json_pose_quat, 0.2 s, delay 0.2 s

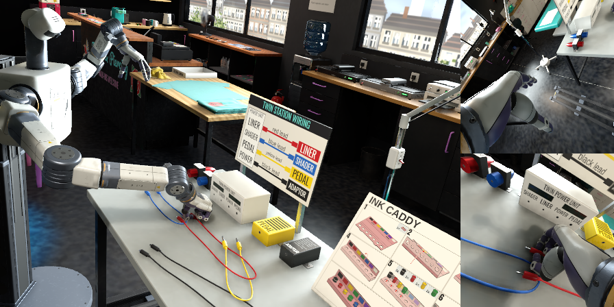R 678 -234 -5, -13 19 -97, 81 59 1, 0, tips 17 35 106, 19 56 107, 7 43 70, -10 40 62, -21 40 56. L 300 360 322, 0 0 -100, -100 0 0, 96, tips 15 12 123, 21 -106 124, 4 -106 125, -13 -107 122, -28 -104 102. Base. Camera 805 -1512 726, -2 94 -35, 99 6 11
{"right": {"position": [0.678, -0.234, -0.005], "rotation": [0.100, -0.451, -0.885, -0.057], "gripper": 0.000, "thumb": [0.017, 0.035, 0.106], "index": [0.019, 0.056, 0.107], "middle": [0.007, 0.043, 0.070], "ring": [-0.010, 0.040, 0.062], "little": [-0.021, 0.040, 0.056]}, "left": {"position": [0.300, 0.360, 0.322], "rotation": [0.000, -0.707, 0.707, 0.000], "gripper": 0.096, "thumb": [0.015, 0.012, 0.123], "index": [0.021, -0.106, 0.124], "middle": [0.004, -0.106, 0.125], "ring": [-0.013, -0.107, 0.122], "little": [-0.028, -0.104, 0.102]}, "base": [0.000, 0.000, 0.000]}

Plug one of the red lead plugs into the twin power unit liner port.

{"right": {"position": [0.678, -0.234, 0.008], "rotation": [0.100, -0.485, -0.867, -0.060], "thumb": [0.019, 0.045, 0.101], "index": [0.020, 0.046, 0.102], "middle": [0.007, 0.043, 0.065], "ring": [-0.010, 0.040, 0.059], "little": [-0.021, 0.040, 0.053]}}
